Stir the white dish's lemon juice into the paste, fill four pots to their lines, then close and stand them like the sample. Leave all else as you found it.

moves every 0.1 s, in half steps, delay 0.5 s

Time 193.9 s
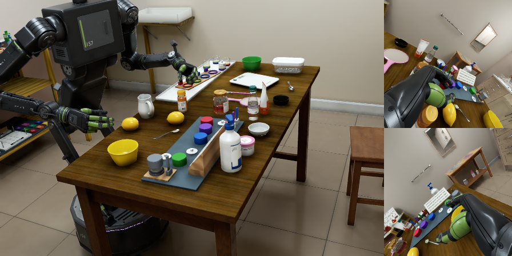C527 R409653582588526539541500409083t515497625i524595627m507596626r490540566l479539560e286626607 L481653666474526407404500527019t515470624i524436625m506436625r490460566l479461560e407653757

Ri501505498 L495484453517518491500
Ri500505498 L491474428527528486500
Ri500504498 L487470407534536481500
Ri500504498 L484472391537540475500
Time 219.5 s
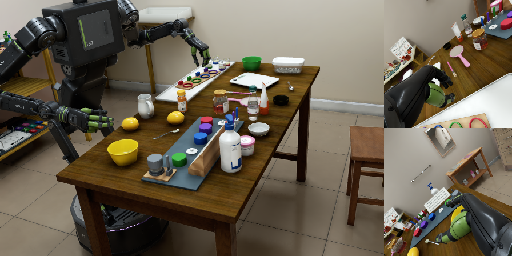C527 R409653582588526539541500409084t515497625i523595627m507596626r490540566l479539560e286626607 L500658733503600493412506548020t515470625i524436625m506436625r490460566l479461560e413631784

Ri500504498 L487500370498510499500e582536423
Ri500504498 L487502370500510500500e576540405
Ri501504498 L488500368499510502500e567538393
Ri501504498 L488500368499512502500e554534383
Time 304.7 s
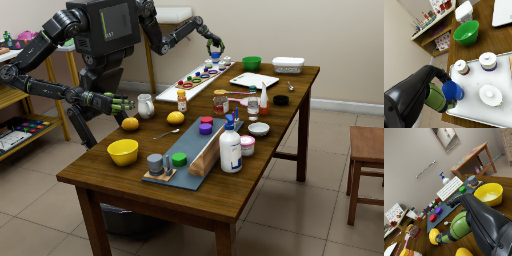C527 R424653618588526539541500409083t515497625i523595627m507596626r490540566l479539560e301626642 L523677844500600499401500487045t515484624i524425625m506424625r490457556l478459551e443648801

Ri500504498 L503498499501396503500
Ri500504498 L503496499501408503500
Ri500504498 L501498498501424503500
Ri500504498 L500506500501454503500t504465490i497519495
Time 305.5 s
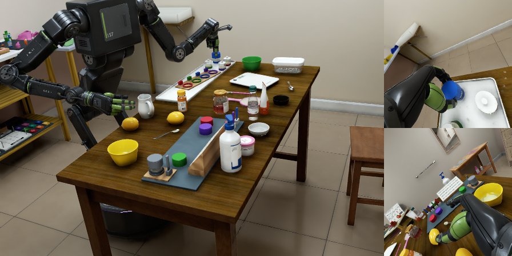C527 R424653618588526539541500409083t515497625i523595627m507596626r490540566l479539560e301626643 L524677844501600499499500400045t515484624i524425625m506424625r490457556l478459551e466653774

Ri500504498
Ri500504498 L501506498499504502500
Ri500504498 L501510498499526502500
Ri500504498 L501514498499554502500
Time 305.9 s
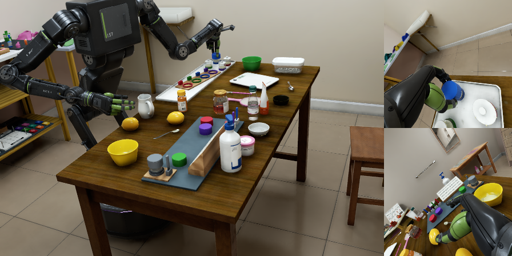C527 R423653618588526539541500409083t515497625i524595627m507596626r490540566l479539560e301626643 L524678844500600500519500402045t515485624i523425625m506425625r490457556l478459551e471650773

Ri501504498 L499516497497578501500
Ri501504498 L498516496497592501500
Ri501504498 L498518496497598501500
Ri500504498 L498518496499600502500
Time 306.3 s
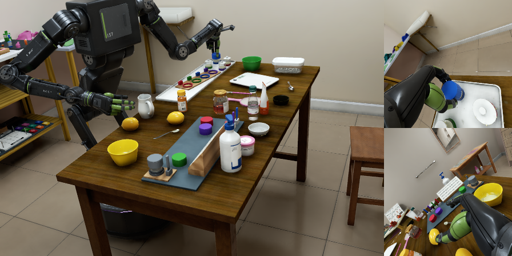C527 R424653618588526539541500409083t515497625i523595627m507596626r490540566l479539560e301626643 L524678844500600500517500401045t516485624i523425625m506425625r490457556l478459551e471650773

Ri500504498 L498520496499600502500
Ri500505498 L496520495497600501500t500465490
Ri500505498 L495518497496598502500
Ri500505498 L495520497496598502500
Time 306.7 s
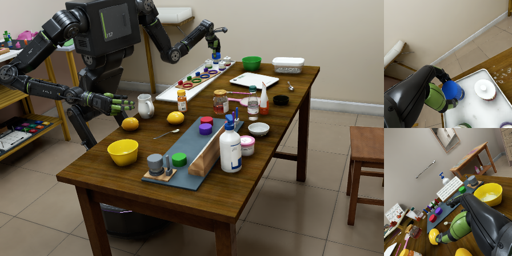C527 R423653617588526539541500409083t515497625i524595627m507596626r490540566l479539560e301626642 L524678844500600500461500408045t517485624i523425625m506425625r490457556l478459551e459655776

Ri501504498 L495520497499600502500
Ri501504498 L492518498499600502500
Ri501504498 L492518498497598501500
Ri500504498 L493518500496598502500
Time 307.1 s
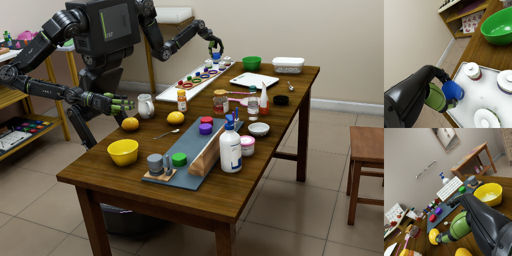C527 R423653617588526539541500409083t515497625i523595627m507596626r490540566l479539560e301626642 L524679844501600501410501457045t517484624i523425625m506425625r490457556l478459551e446654790

Ri500504498 L493518500499598502500
Ri500504498 L493518500499590502500
Ri500504498 L492516502499578502500
Ri500504498 L492516502499554502500
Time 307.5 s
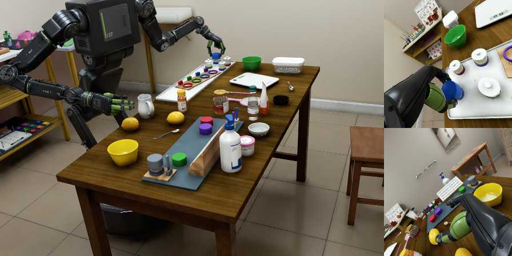C527 R423653617588526539541500409084t515497625i524595627m507596626r490540566l479539560e301626642 L524679844500600501404500527045t516484624i523425625m506425625r490457556l478459551e443644806

Ri501504498
Ri501505498
Ri501505498
Ri500505498
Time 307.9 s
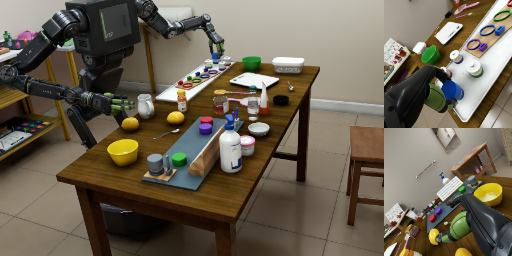C527 R423653617588526539541500409083t515497625i523595627m507596626r490540566l479539560e301626642 L524679843501600500441500581045t515484624i523425625m506425625r490457556l478459551e456629816

Ri500504498
Ri500505498
Ri500505498
Rt500497500i500507498m499502500r500499506l500500502
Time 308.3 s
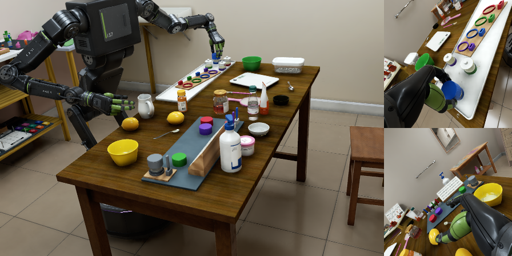C527 R423653617588526539541500409083t515497625i524595627m507596626r490540566l479539560e301626642 L524679843501600500455500589045t515484624i523425625m506424625r490457556l478459551e463622818

Rt500494499i499508497m498506499r499505532l501498517
Rt500492498i498509497m498508499r496535553l498515542
Rt500494499m498508500r497561546l493550544
Rt500496499r498555521l490561524
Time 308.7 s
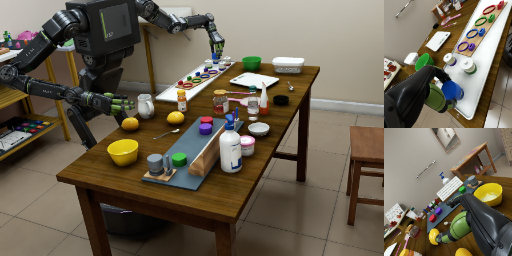C527 R423653617588526539541500409084t515497625i523595627m507596626r490540566l479539560e301626642 L524679843501600500455501589045t515484624i523425625m506424625r490457556l478459551e463622818

Rr501529502l495545501
Rr501514498l500518494
Rl501509495
hold
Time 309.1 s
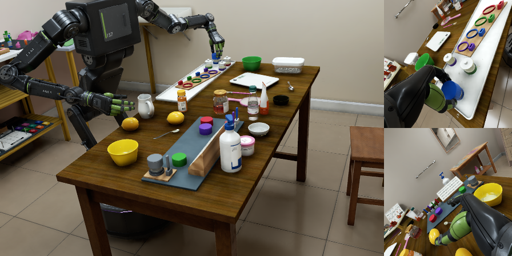C527 R423653617588526539541500409096t515491623i522600626m505603625r487558613l479544594e301626643 L524679843501600500455500589045t515484624i523425625m506424625r490457556l478459551e463622818

hold
hold
hold
hold
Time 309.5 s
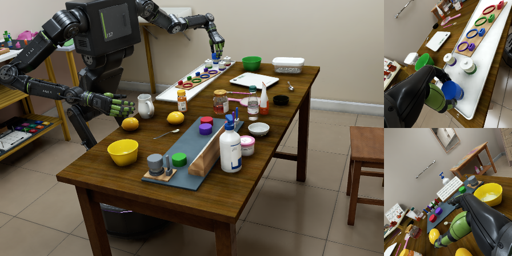C527 R423653617588526539541500409096t515488623i521602625m504607626r487604622l472598606e301626643 L524679843501600500455500589045t515484624i523425625m506424625r490457556l478459551e463622818

hold
hold
hold
hold
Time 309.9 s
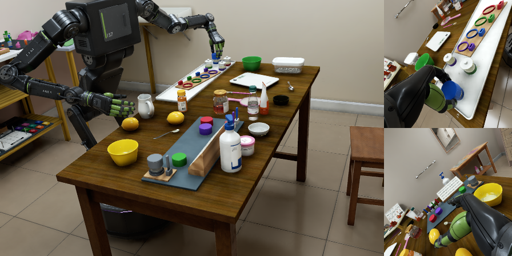C527 R423653617588526539541500409096t515488623i521602625m504607626r488606622l472602604e301626643 L524679843501600500455500589045t515484624i523425625m506424625r490457556l478459551e463622818

hold
hold
hold
hold
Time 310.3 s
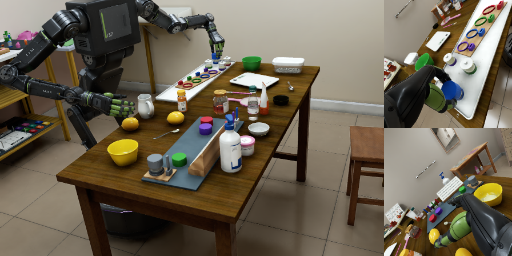C527 R423653617588526539541500409096t515488623i521602625m504607626r488606622l472602604e301626642 L524679843501600500455500589045t515484624i523425625m506424625r490457556l478459551e463622818

Rt500504501i500499500m500497500r500498500l500497502 L495504501
Rt500517502i500490500m500488500r500488500l500489505 L496490500
L498464496499498502500
Rt500513501i500493499m500489500r500489500l500492503 L503434490500496500500
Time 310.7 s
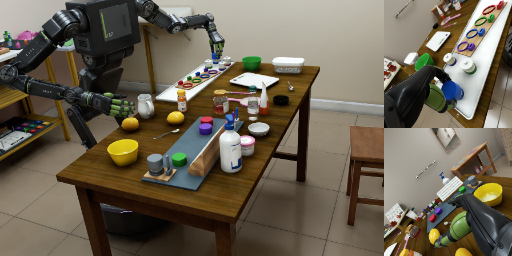C527 R423653617588526539541500409096t515488623i521602625m504607626r488606622l472602603e301626642 L524679844501600500455500589045t514484624i523425625m506424625r490457556l478459551e463622818

Rt500503500i500499499m500491500r500496500 L506410482500490500500
Rt500502500i500496500m500496500r500496500 L507400472500484500500
Rt500498500i500501500m500500499r500496500 L511402453500478500500e467506509
Rt500505500i500498500m500500499 L513414434500476500500e460502514
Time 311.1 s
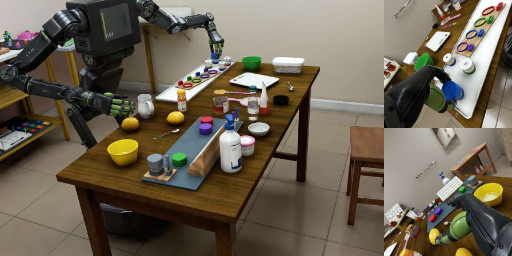C527 R424653618588526539541500409083t515498625i521594627m504599626r488599622l472595607e301626642 L523678844500600500455500589045t514484624i523425625m506424625r490457556l478459551e462623818

Rt500501500i500498500m500497500 L515432410500476500500e466512503
Rt500506500i500496500m500498500 L517448392500478500500e478526490
Rt500498500i500501500 L516460380500478500500
Rt501507500i500496500m500498500 L515466375499478502500
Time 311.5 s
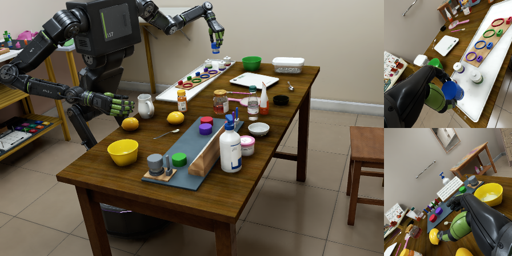C527 R424653618588526539541500409070t515505625i521590625m504589626r488592622l472590609e301626642 L524661841500600500449500586045t514484624i523425625m506424625r490457556l478459551e457624820

Rt500498500i500500499m500499501 L515468375497478501500
Ri500499500 L515468375498478499500
Ri500502500 L515468375498478499500
Rm500500499 L515466375500480500500
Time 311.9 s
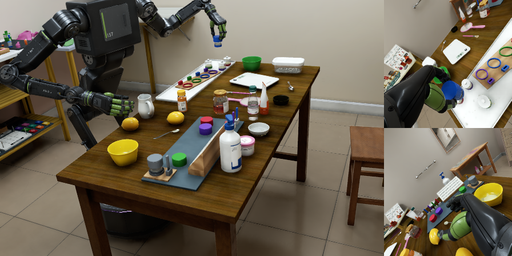C527 R424653618588526539541500409064t515509625i521587626m504588625r488589622l472590609e301626642 L528646820500600501433499574045t514484624i523425625m506424625r490457556l478459551e450627820

L515466375500480500500
L512468375497478501500
L504468377497478501500
R503500499 L493468380500482500500
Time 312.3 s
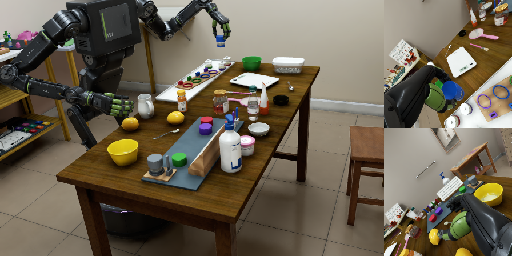C527 R424653618588526539541500409064t515508625i521587625m504587626r488589622l472590609e301626642 L531639793500600501422500562045t514484624i523425625m506424625r490457556l478459551e451631816

R517496510501494498500 L477468380500484500500
R534494522502490497500 L464468387498486499500e569446485
R546492529503486495500 L463472405498490499500e563444483
R553490533503484495500 L465476420497492501500
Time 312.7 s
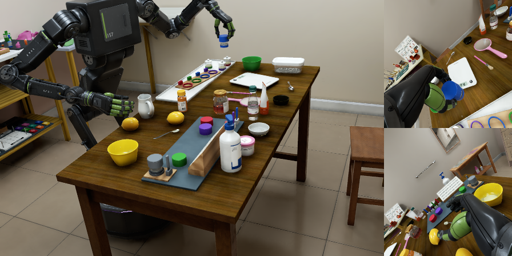C527 R424653618588526539541500409065t515507625i521587625m504587625r488589622l472590609e301626643 L533632767500600500413500550045t514484624i523425625m506424625r490457556l478459551e461629815

R554488534503484495500 L468480428499494502500
R543490530502486497500 L473484443499494502500
R533492524502490497500 L482488459
R528494519502492497500 L484488468497496501500e526476476
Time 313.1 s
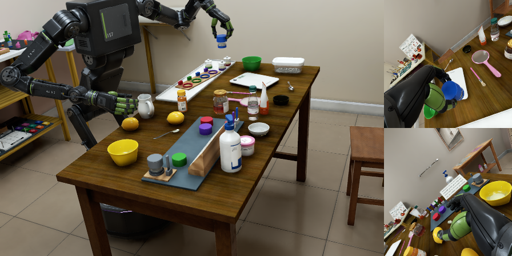C527 R429652621587524544545500411065t515507625i521587625m504587625r488589622l472590609e303628640 L528626742501600501408500540045t515484624i523425625m506424625r490457556l478459551e476618812

R527494518501492498500 L485490470e526512464
R527494518501490498500 L486490469500498500500e528538452
R527494518502490497500 L485490466500498500500
R528494519502492497500 L485488466500498500500
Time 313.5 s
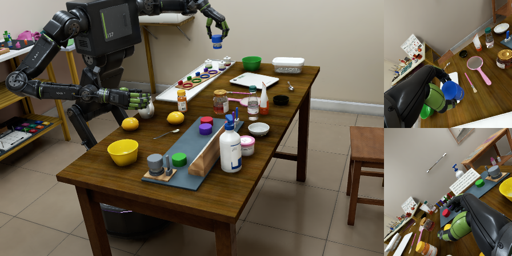C527 R439650628582520553555500416065t515507625i521587625m504587625r488589622l472590609e311632633 L522622729500600501407500536045t514484624i523425625m506424625r490457556l478459551e488599810

R538492527504490498500 L479486456500496500500
R556488539505484496500 L469482438500494500500
R567486544506480494500 L463478423500494500500e547488398
R572486547506478494500 L462476418500494500500e547436419
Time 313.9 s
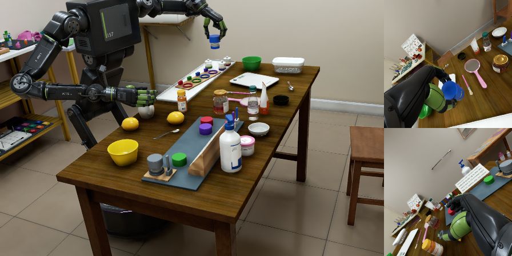C527 R444649632579519558559500419065t515507625i521587625m504587625r488589622l472590609e317633629 L519621723500600500406500534045t514484624i523425625m506424625r490457556l478459551e494600803

R573486549506478494500 L463476421500492500500e541414422
R576484553506476494500 L460478421500492500500e532416417
R585482561506474494500 L457494422500492500500e521436413
R595480567506472494500 L457512422498492499500e510458411
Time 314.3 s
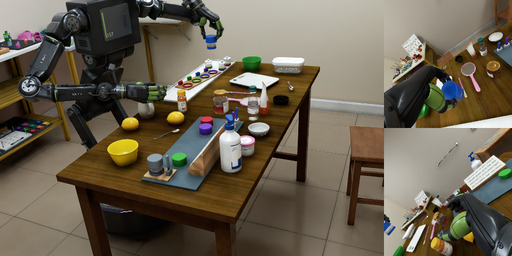C527 R453648639574515565566500425065t515507625i521587625m504587625r488589622l472590609e327635624 L515618713500600500405500531045t514484624i523425625m506424625r490457556l478459551e501608786

R593484568507474495500 L464540435500492500500e503472428
R581484568506478497500 L470560455500494500500e499478451
R562488564504486498500 L479558476498496499500e500484477
R543492557501492498500 L485546489e501490491
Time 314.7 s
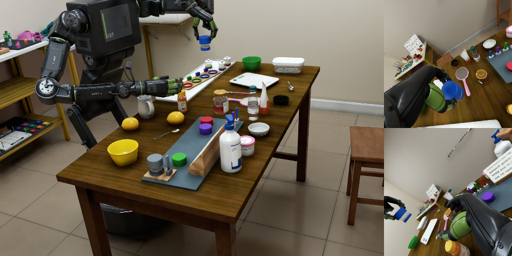C527 R469645649563508577578501437065t515507625i521587625m504587625r488589622l472590609e346635615 L507614695500600500403500526045t514484624i523425625m506424625r490457556l478459551e510593768

R524496542 L490526497e500492496
R512494528 L495508497e500488496
R504498514
R501496505
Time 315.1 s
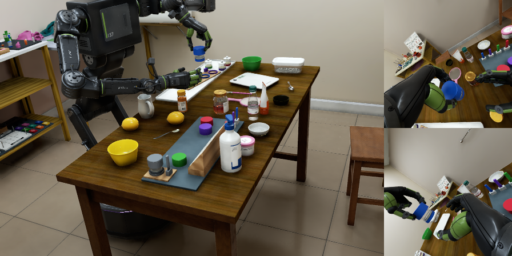C527 R490641666546501589589500454065t515507625i521587625m504587625r488589622l472590609e375628610 L499624680500600501402500520045t514484624i523425625m506424625r490457556l478459551e511586752

hold
Lt504465490i498518496m500518494
hold
hold
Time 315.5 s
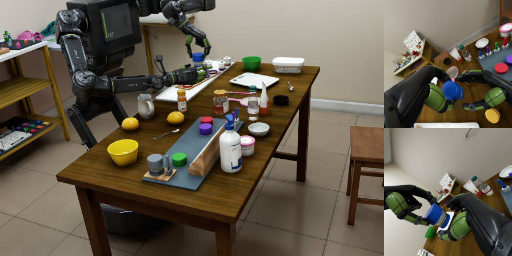C527 R495641674544500590590500456065t515507625i521587625m504587625r488589622l472590609e383631614 L498629679500600500402500519045t514484624i523425625m506424625r490457556l478459551e511583750

hold
hold
R493498500 L496496502
R493496500
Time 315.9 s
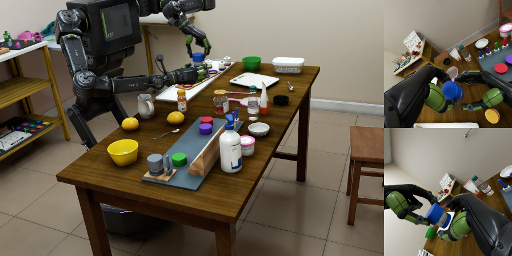C527 R496641674544500590590500456065t515507625i521587625m504587625r488589622l472590609e384631615 L498629679500600500402500520045t515484624i523425625m506425625r490457556l478459551e511583750

L495498501500498500500
L496498500
hold
hold
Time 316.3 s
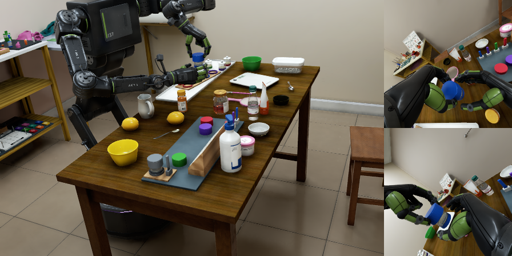C527 R495641674544500590590500456065t515507625i521587625m504587625r488589622l472590609e384631615 L498629679500600500402500520045t516484624i523425625m506425625r490457556l478459551e511583750

R500498507i500497500m500498500r500498500l500498500
R504498516t500502499i500495500m500495500r500496500l500493500
R508498526i500495500r500496500
R513498533t500503499i500495500m500495500r500496500l500494500
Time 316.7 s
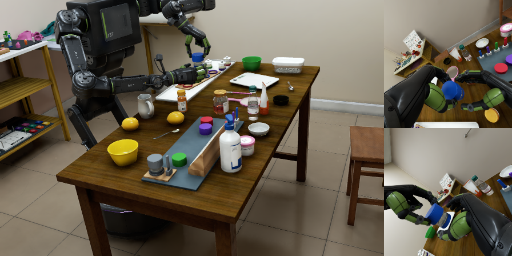C527 R495641674544500590590500456065t515507625i521587625m504587625r488589622l472590609e383631615 L497629679500600500402500519045t516484624i523425625m506425625r490457556l478459551e511583750

R515500539t500505500i500495500m500495500r500495500l500494500
R516500540t500505500i500495500m500495500r500495500l500494500
R515500539t500505500i500495500m500495500r500495500l500494500
R514498536t500505500i500495500m500496500r500495500l500494500
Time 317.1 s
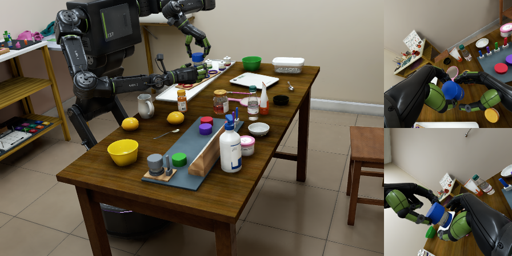C527 R496641676544500590590500456061t515508624i521584625m504584625r488586622l472585609e384632616 L497629679500600500402500519045t516484624i523425625m506425625r490457556l478459551e511583750

R509498528t500504500i500495500m500496500r500495500l500494500
R505498519t500504500i500495500m500496500r500495500l500494500 Lt502465490i499518496
R502498508t500504500i500495500m500496500r500494500l500495500
Rt500504500i500495500m500496500r500494500l501495500
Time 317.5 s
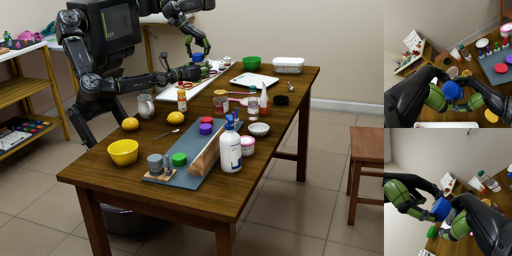C527 R500641684544500590590500456050t515513624i521578625m504578625r488580622l472577609e387637622 L497629679500600500402500519045t516484624i523425625m506425625r490457556l478459551e511583750

Rt500504500i500495500m500496500r500494500l501495500
Rt500504500i500495500m500496500r500494500l500495500
Rt500504500i500495500m500496500r500494500l500496500
Rt500504500i500495500m500496500r500494500l500496500
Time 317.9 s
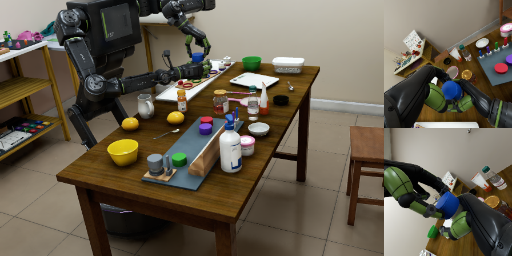C527 R502641690544500590590500456039t515518624i521571625m504573625r488574622l472569609e390640627 L497629679500600500402500519045t515484624i524425625m506425625r490457556l478459551e511583750

Rt500504500i500495500m500496500r500494500l500495500
Rt500504500i500495500m500496500r500494500
Rt500504500i500501500m500496500r500494500l500495500
Rt500505500i500502500m500496500r500494499l500495500
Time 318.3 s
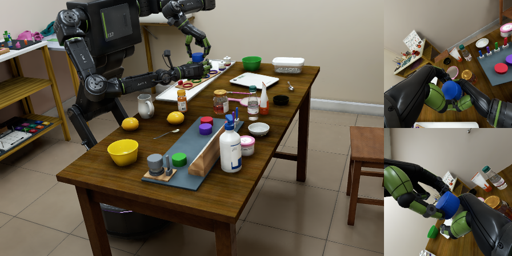C527 R502641690544500590590500456030t515522624i521566625m504568625r488567622l473564609e390641628 L497629679500600500402500519045t515484624i525425625m506424625r490457556l478459551e511583750

Rt500505500i500502500m500496500r500494499
Rt500505500m500496500
Rt500505500m500496500
Rt500505500m500496500
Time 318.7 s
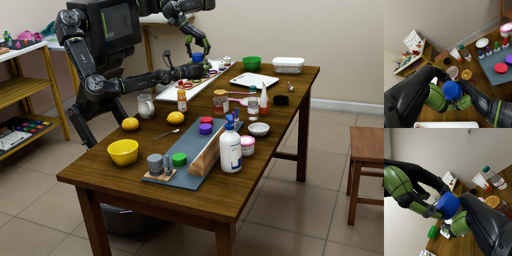C527 R502641690544500590590500456018t515528624i521560626m504562625r488558622l472558609e390640628 L497629679500600500402500519045t515484624i525425625m506425625r490457556l478459551e511583750

Rt499500500m500496500
Rt500498500m500495500
Rt501509497i500494498m500499499r500501500l500501500
Rt504531486i499484494m500494496
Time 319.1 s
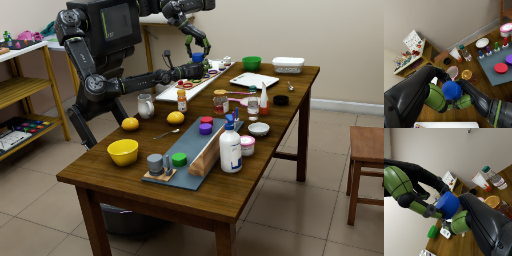C527 R502641690544500590590500456011t515533624i521562626m504557625r488552621l472553609e390640628 L497629679500600500402500519045t515484624i525425625m506424625r490457556l478459551e511583750

Rt507545473i499475489m501490494
Rt507539473i499476488m501489494
Rt506533477i499475487
Rt505532478m499492495 L497498501500506500500t505460488i497521495m500521493
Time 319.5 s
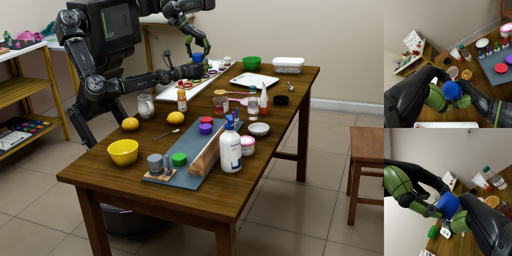C527 R502641690544500590590500456008t515534624i521562626m504552625r488551621l472553609e390641628 L497629679500600500402500519045t515484624i525425625m506424625r490457556l478459551e511583750

L497498501500528500500t505455484i496524494m499523491
R497496501i498475487 L497498501500552500500t505454483
Rr500499500l500499500 L496498502501576503500
L496498502501592503500e494500594
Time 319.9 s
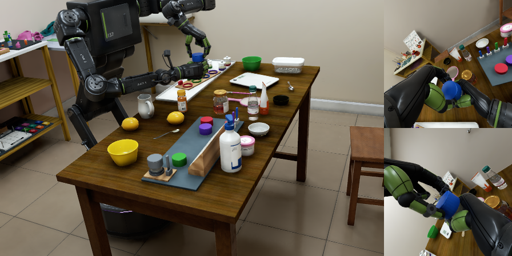C527 R502641690544500590590500456000t517549619i521556624m506548622r488552621l472554609e390641628 L497629679500600500402500519045t515484624i525425625m506424625r490457556l478459551e511583750

Ri498474486m501496498 L495498501499600502500
L495498501499600502500
L497498501499596502500t501454483i498525493
L497498501499590502500
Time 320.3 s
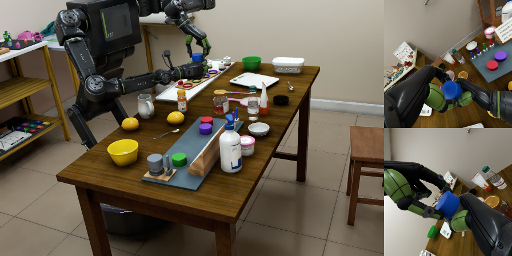C527 R502641689544500590590500456000t515550618i521556623m503545620r488552621l472554609e390641628 L497629679500600500407500538044t517484624i523425625m505425625r490457556l478459551e511583756

L497498501499588502500
L497498501499586502500
L499498502500588500500e507502476
Rt506531480 L498498503502592501500t500454483
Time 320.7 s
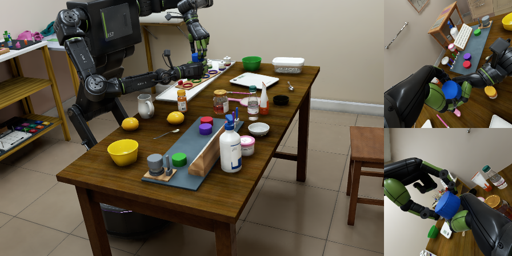C527 R502641690544500590590500456000t515550619i522555623m503544620r488551621l472553609e390641628 L497629679500600500454500589044t518484624i523424625m505425625r490457556l478459551e509584774

L497496501502586501500
L497496501501566503500
L497496501500548500500
Ri497474485 L496496502500540500500
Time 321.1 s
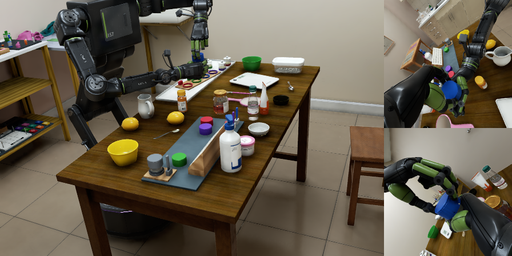C527 R502641690544500590590500456000t515550618i522555623m504544620r488551621l472553609e390641628 L497629679500600499525501597044t517484624i523425625m505425625r490457556l478459551e508585778

L496496502502538501500t498454483i499525493m502522492
L497496501503540499500
L497498501501536498500
L497498501501526498500t496454482
